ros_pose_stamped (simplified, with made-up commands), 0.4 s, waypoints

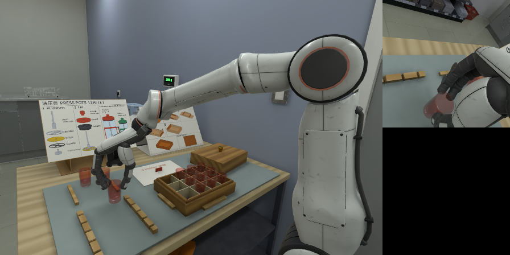R 581 187 947, 0 0 -100, 72 69 0, 35, tips 22 38 176, 34 95 178, 9 94 178, -14 57 89, -30 56 80. Base. Camera 4 405 1278, 71 -66 -23, -67 -74 6
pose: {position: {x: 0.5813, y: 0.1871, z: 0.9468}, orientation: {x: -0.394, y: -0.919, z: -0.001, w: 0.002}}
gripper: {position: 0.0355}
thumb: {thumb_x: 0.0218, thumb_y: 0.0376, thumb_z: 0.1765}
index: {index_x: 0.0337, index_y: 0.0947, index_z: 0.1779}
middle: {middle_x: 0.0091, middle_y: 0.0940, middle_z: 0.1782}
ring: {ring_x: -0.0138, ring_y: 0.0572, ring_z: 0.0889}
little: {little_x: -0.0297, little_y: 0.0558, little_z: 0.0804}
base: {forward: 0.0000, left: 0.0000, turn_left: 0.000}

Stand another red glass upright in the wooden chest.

pose: {position: {x: 0.5549, y: 0.1496, z: 1.0011}, orientation: {x: -0.394, y: -0.919, z: -0.001, w: 0.002}}
gripper: {position: 0.0201}
thumb: {thumb_x: 0.0228, thumb_y: 0.0505, thumb_z: 0.1735}
index: {index_x: 0.0333, index_y: 0.0883, index_z: 0.1769}
middle: {middle_x: 0.0085, middle_y: 0.0866, middle_z: 0.1761}
ring: {ring_x: -0.0146, ring_y: 0.0584, ring_z: 0.0821}
little: {little_x: -0.0295, little_y: 0.0575, little_z: 0.0748}
base: {forward: 0.0000, left: -0.0002, turn_left: 0.000}
